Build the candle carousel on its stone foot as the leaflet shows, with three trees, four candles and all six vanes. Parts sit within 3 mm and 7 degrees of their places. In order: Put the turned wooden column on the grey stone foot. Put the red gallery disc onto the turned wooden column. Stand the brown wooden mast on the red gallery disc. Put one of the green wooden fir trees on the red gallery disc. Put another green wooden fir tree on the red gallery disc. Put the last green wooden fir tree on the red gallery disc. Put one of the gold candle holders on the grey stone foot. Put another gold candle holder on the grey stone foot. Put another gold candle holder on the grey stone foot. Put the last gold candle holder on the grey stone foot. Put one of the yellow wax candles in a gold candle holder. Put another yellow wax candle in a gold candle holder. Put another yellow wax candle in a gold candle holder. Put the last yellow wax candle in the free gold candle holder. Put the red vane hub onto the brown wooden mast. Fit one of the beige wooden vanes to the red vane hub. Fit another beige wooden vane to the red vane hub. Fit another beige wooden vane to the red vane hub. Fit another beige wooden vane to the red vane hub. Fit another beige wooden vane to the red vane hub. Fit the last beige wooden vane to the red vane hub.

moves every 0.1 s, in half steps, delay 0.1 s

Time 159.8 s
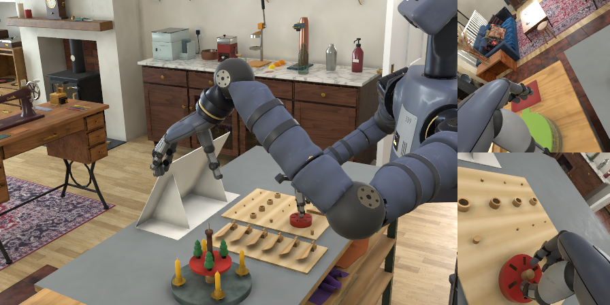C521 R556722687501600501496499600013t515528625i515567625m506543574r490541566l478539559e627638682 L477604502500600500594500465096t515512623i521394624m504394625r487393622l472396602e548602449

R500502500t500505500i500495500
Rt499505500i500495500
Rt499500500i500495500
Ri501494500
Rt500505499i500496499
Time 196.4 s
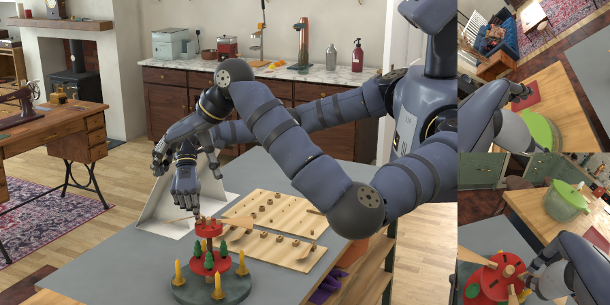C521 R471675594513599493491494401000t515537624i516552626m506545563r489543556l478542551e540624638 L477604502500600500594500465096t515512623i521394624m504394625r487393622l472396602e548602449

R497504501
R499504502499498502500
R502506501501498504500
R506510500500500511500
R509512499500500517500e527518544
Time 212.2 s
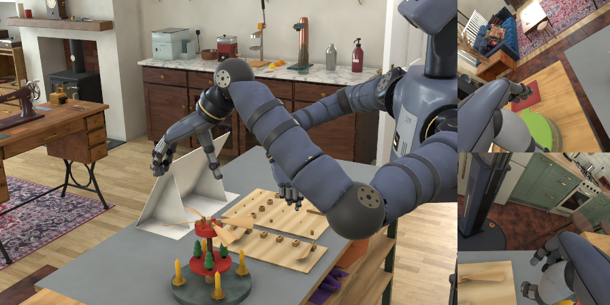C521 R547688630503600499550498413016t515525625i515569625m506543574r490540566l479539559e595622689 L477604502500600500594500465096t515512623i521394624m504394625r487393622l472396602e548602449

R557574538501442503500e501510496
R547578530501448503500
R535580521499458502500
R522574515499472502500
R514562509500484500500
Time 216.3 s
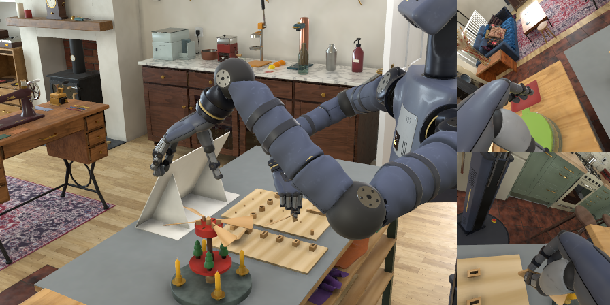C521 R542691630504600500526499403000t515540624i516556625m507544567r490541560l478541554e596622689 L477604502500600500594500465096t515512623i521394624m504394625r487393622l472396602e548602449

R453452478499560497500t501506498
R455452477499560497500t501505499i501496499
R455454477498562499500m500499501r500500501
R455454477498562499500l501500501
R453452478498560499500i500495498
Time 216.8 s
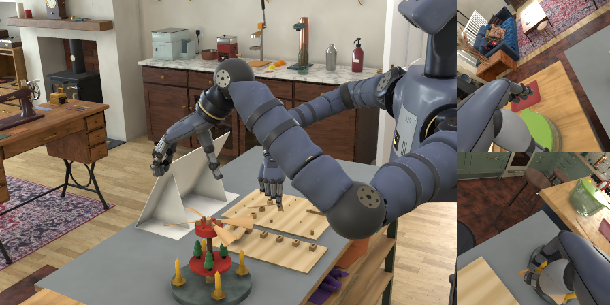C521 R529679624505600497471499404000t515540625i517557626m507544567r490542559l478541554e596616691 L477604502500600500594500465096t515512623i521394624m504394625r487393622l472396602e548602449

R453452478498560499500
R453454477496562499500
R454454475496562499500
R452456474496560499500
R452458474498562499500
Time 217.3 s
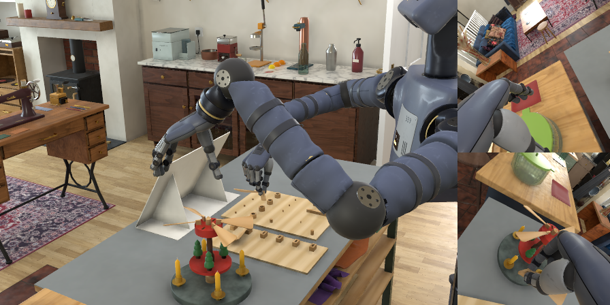C521 R518668619504600493428498430000t515540625i516557625m507544567r490542560l479541555e594616690 L477604502500600500594500465096t515512623i521394624m504394625r487393622l472396602e548602449

R449460475498562499500t501506498
R448460474497562501500t501507497i501494498l500500499
R446464472497562501500i501493498m500501499r500500499
R446468472497562501500t501508497i501492497m500501498r500500498l500500498
R444476471498562499500i501491497m500500497r499501497l500501498
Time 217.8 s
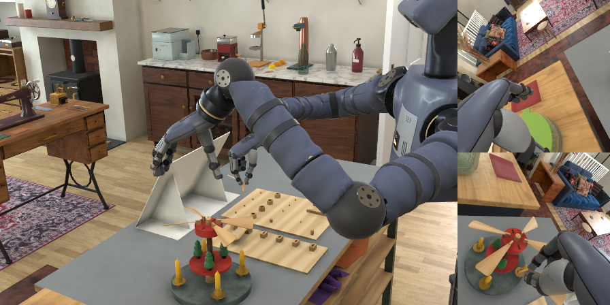C521 R504657612499599489402496479000t515541624i516557625m507544567r490542560l479541554e580625683 L477604502500600500594500465096t515512623i521394624m504394625r487393622l472396602e548602449

R441486470498560499500m500500497
R443504469497560501500l500501499e426528424
R449526471499560502500r500501499e438528424
R460548477499554502500
R472568483500546500500
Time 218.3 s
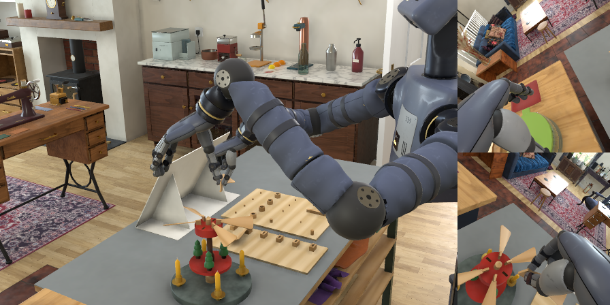C521 R488655604491599489406496534000t515541624i516556625m507545564r490543557l478542552e561633664 L477604502500600500594500465096t515512623i521394624m504394625r487393622l472396602e548602449

R484572490500532500500
R493564495500518500500
R498548499502508501500t501506498i501494498
R502532501t501504499i501496499m500500501r500499501
R502514501m500500502r500499502l501499502
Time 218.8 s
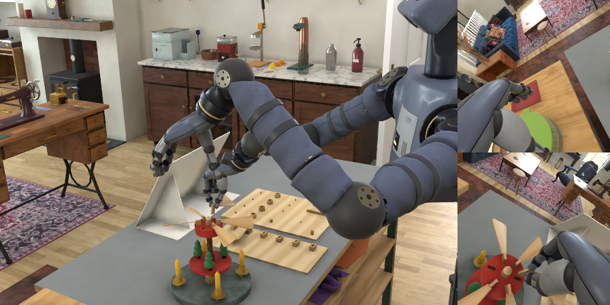C521 R484672602488599492418495557000t515540624i516556625m507545564r490543556l478542552e559642654 L477604502500600500594500465096t515512623i521394624m504394625r487393622l472396602e548602449

R500506500m500499503r500499503
Rm500499503l501499502
hold
hold
hold
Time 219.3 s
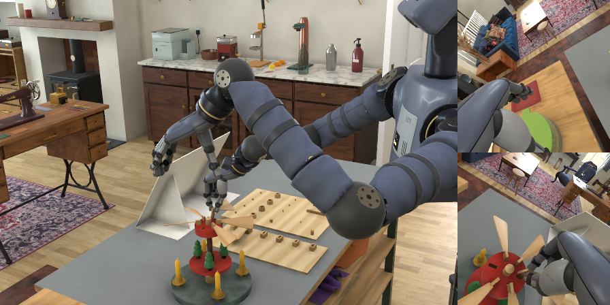C521 R484673602488599492418495557000t515540624i516556625m507544567r490542560l479541554e560642654 L477604502500600500594500465096t515512623i521394624m504394625r487393622l472396602e548602449

R502500501501500498500
R501502498504498495500
R501504498506496494500
R501504498506496496500
R501504498503498497500
hold
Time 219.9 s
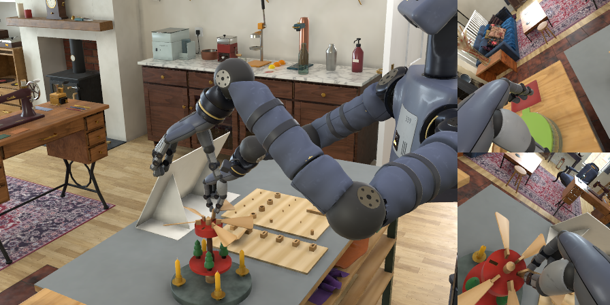C521 R484674602492600495417496555000t515540624i516556625m507544567r490542560l479541554e558642653 L477604502500600500594500465096t515512623i521394624m504394625r487393622l472396602e548602449

hold
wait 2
R499500502502500501500
R499500502504500499500
R499500502
R500502500
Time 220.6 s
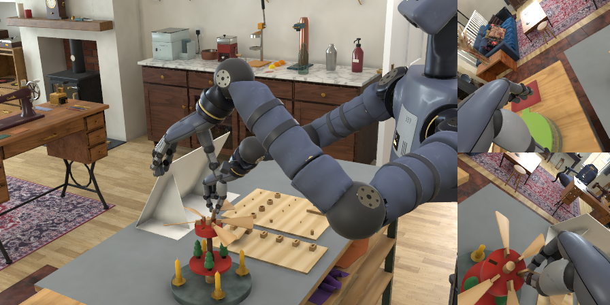C521 R484674602493600497417496555000t515540624i516556625m507544567r490542560l479541554e558642653 L477604502500600500594500465096t515512623i521394624m504394625r487393622l472396602e548602449

R500504500
R500504500
R501504503
R503504503
R502504501503500499500
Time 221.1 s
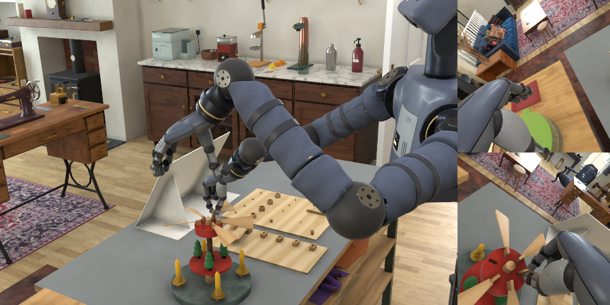C521 R484675602493600497417496555000t515540624i516556625m507544567r490542560l479541554e558642653 L477604502500600500594500465096t515512623i521394624m504394625r487393622l472396602e548602449

R499506497505500498500
R498510495510500495500e485492488
R496512492514500492500
R495514492516500491500
R496514492516500491500
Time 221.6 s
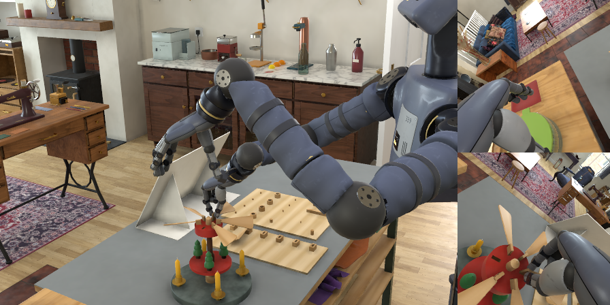C521 R484678601498600507416495555000t515540625i516556625m507544567r490542560l479541554e554641649 L477604502500600500594500465096t515512623i521394624m504394625r487393622l472396602e548602449

R499508496
hold
hold
hold
hold
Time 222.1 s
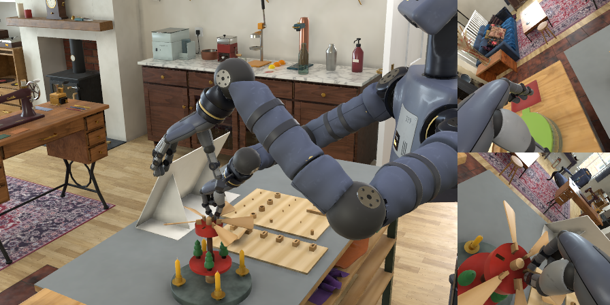C521 R484679601501599511416494554000t515540624i516556625m507544567r490542560l479541554e553641647 L477604502500600500594500465096t515512623i521394624m504394625r487393622l472396602e548602449

hold
Rt501503499i500497499
R500498500t500501500i500499500
Rt500499500i500501500
Rt500497500i500503500
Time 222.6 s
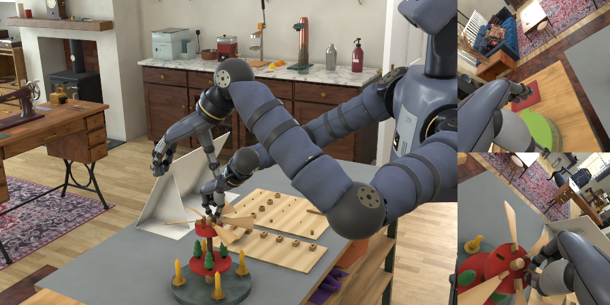C521 R484679601501599511416495554000t515539625i516557626m507544567r490542560l479541554e553641647 L477604502500600500594500465096t515512623i521394624m504394625r487393622l472396602e548602449

Rt500496500i500504500
Rt500492500i499506500m500500501r500500501l500500501
Rt500496500i499501500m500500502r500499503l500500502
R500490500t500489500i499508500r500498503l500500503
R499478502t500492500m500500502r500498503l500500502
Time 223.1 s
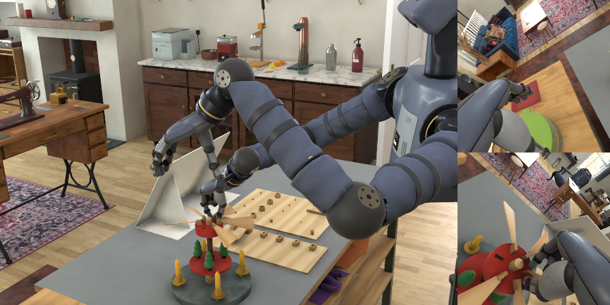C521 R483679601501599511416495554007t515531625i515563626m507544569r490541562l479540556e553640647 L477604502500600500594500465096t515512623i521394624m504394625r487393622l472396602e548602449

R497462509m500500502r500499503l500500502
R496454522m499500502
R491466554m499500502
R483486587498498499500m500500502r500501501l500499501
R482504606496498499500m500500502e536480571
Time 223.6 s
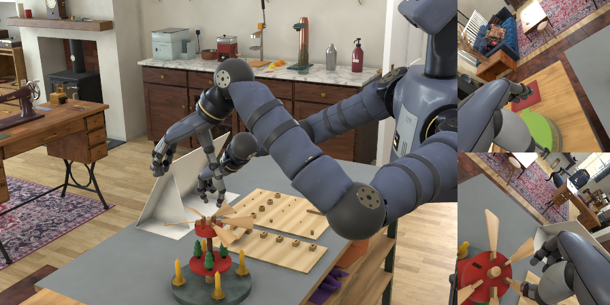C521 R482670609500599511416494554016t515525625i515569626m506543572r490540565l478540558e553637651 L477604501500600500594500465096t515512623i521394624m504394625r487393622l472396602e548602449

R489514613496498501500m500500502
R498524610496500501500l501500501
R508528605496500501500
R522532602496498501500
R536536598
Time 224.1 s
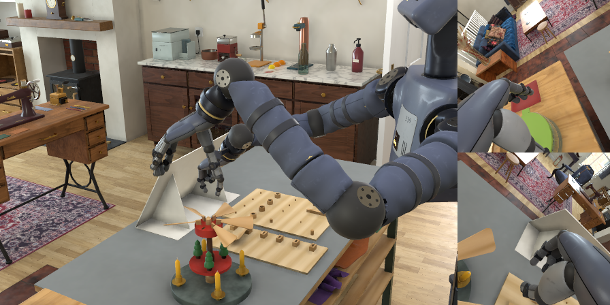C521 R482677640501600506415497553016t515525625i515569626m506543574r490541566l479540560e569633671 L477604502500600500594500465096t515512623i521394624m504394625r487393622l472396602e548602449

R550542591497500501500e574478561
R557548583496500501500e575472557
R562554576496500501500
R565560566496498501500
R562570557496498501500
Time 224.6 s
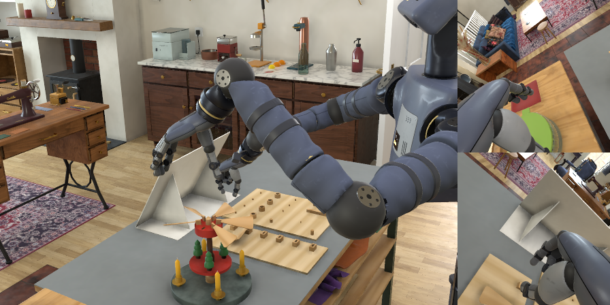C521 R497690662500600503415499553016t515525625i515569626m506543574r490541566l479540560e589627685 L477604502500600500594500465096t515512623i521394624m504394625r487393622l472396602e548602449

R559578549
R546584538496500499500
R535584528
R520574516
R510560508499500502500
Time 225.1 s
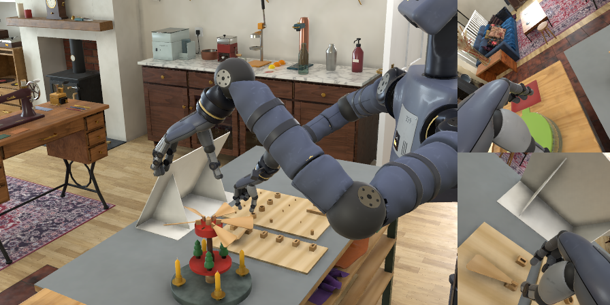C521 R508711671501600500415500552016t515525625i515569626m506543574r490541566l479540560e597628687 L477604502500600500594500465096t515512623i521394624m504394625r487393622l472396602e548602449

R504540501
R502526501500500500500
R500512500
hold
hold
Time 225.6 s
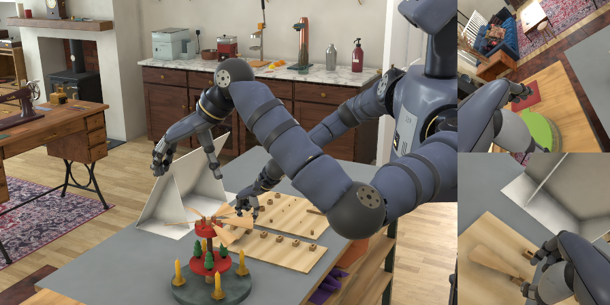C521 R509718671500600500415500552016t515525625i515569626m506543574r490541566l479540560e597632685 L477604502500600500594500465096t515512623i521394624m504394625r487393622l472396602e548602449

R500506500t500504500i500496500
R500512500t500506500i500494500
R503522499i500494500
R503526499t500505500i500494500
R502524501t500505500i501494500e494508494
R500514500t500505500i501493500
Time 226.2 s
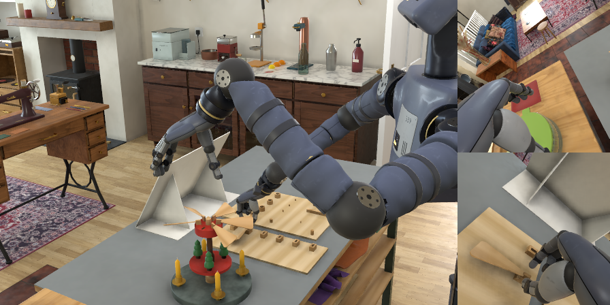C521 R509723671500600500415500552006t515532625i515562626m506543574r490541566l479540560e596634683 L477604502500600500594500465096t515512623i521394624m504394625r487393622l472396602e548602449

R498506499t500505500i501493500
R500502500t500505500i501493500
Rt500505500i501494499
Rt500503498
Rt500505498i500494498m500500498r500500498l500500498
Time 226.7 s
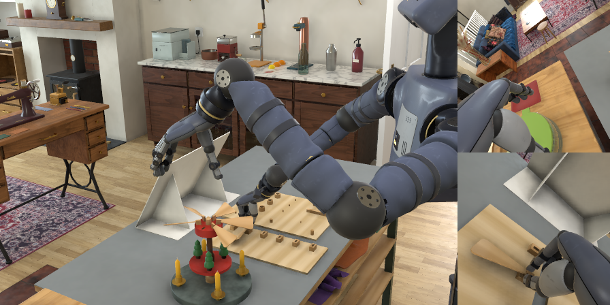C521 R509724671500600500415500552000t515537625i517554626m506543574r490541566l479540560e596635683 L477604502500600500594500465096t515512623i521394624m504394625r487393622l472396602e548602449

Ri500495498m500500497r500500497
Rm500500497r500500497l500500497
Rm500500497r500500497
R500498500
R500488500
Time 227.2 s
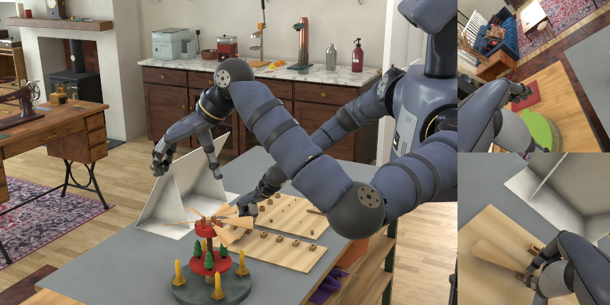C521 R509724671500600500415500552000t515537624i516554626m506544570r490540562l479540556e596635683 L477604502500600500594500465096t515512623i521394624m504394625r487393622l472396602e548602449

R500476500
R500464500
R496452499t501504499m500500499r500501499l500501499
R487434495
R474420490
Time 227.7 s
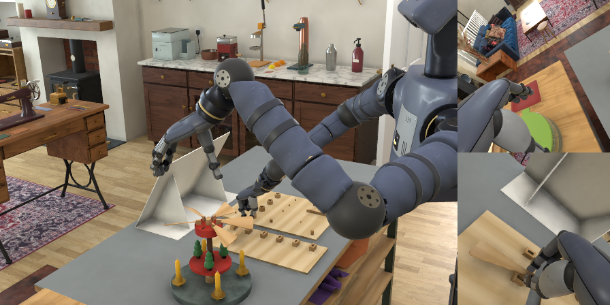C521 R509717671500600500415500552000t515537624i516554626m506544569r490541561l479540556e596631685 L477604502500600500594500465096t515512623i521394624m504394625r487393622l472396602e548602449

R455414484503500499500
R436414477504502499500
R424422468504502499500
R417430465504502499500
R412438461504502499500e423512461
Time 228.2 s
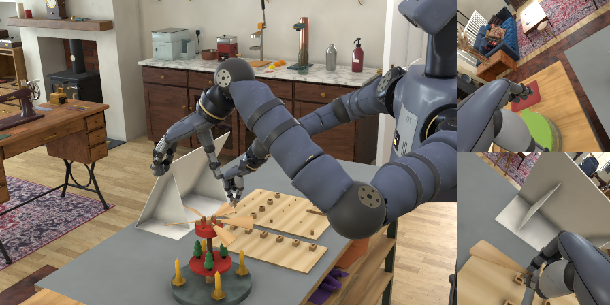C521 R493693665500600503415499553000t515537624i516554626m506544569r490541561l478541555e585630682 L477604502500600500594500465096t515512623i521394624m504394625r487393622l472396602e548602449

R411444457504502499500
R412446449
R417448442504502499500
R425450432506502500500
R433452422
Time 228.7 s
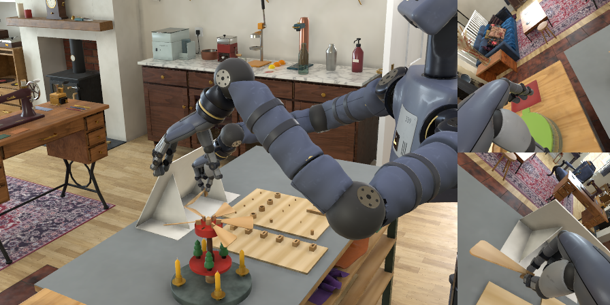C521 R472680654501600506416498554000t515537624i516554626m506544569r490541561l478541555e567631671 L477604502500600500594500465096t515512623i521394624m504394625r487393622l472396602e548602449

R449456411504502501500
R467458403506502500500
R487462395e452488440
R503466393504502501500e462492446
R520472392504502501500e470498449
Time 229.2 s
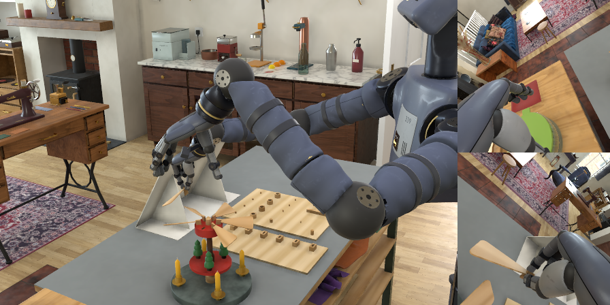C521 R460669630502599510417496555000t515537624i516554626m506544569r490541561l478541555e550629653 L477604502500600500594500465096t515512623i521394624m504394625r487393622l472396602e548602449

R533478393504502499500e474504448
R538484395504502499500e477506445
R544494397504502499500e482510444
R543508405m500500499r500500499
R541522417503500499500
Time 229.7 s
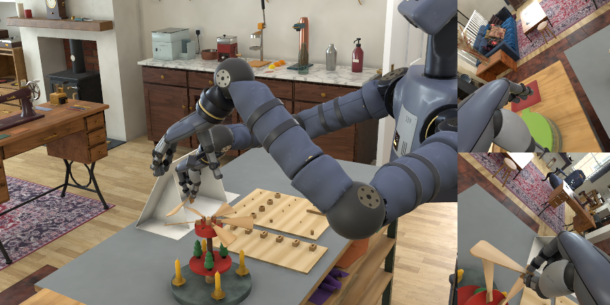C521 R469664600501599514418493557000t515537624i516554626m506544568r490541561l478541555e543631637 L477604502500600500594500465096t515512623i521394624m504394625r487393622l472396602e548602449

R530534441
R519540464501500498500
R509536486
R503524497
R499512502
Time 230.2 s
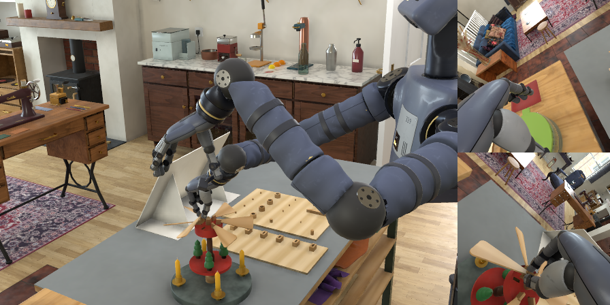C521 R475672588502599516418493557000t515537624i516554626m506544568r490541560l478541555e544636631 L477604502500600500594500465096t515512623i521394624m504394625r487393622l472396602e548602449

hold
hold
hold
R500502500498498499500
hold
R502504501496496499500
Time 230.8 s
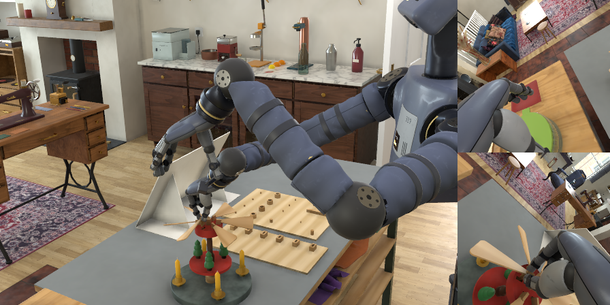C521 R475673588502599515418493556000t515537624i516554626m506544568r490541560l478541555e544636631 L477604502500600500594500465096t515512623i521394624m504394625r487393622l472396602e548602449

R503504499494492498500
R502504501
R500502500496496501500
hold
hold
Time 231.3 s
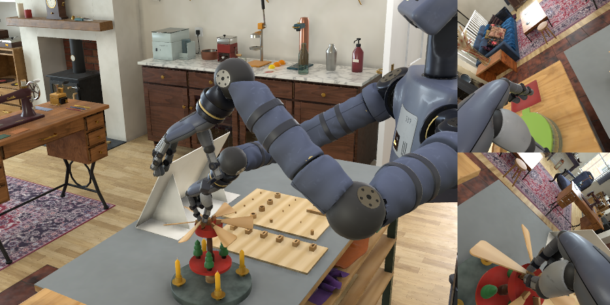C521 R475674588503599512415496553000t515537624i516554626m506544568r490541560l478541555e545637633 L477604502500600500594500465096t515512623i521394624m504394625r487393622l472396602e548602449

hold
hold
R501500503498498499500
R501502503
R499504502
R499504497
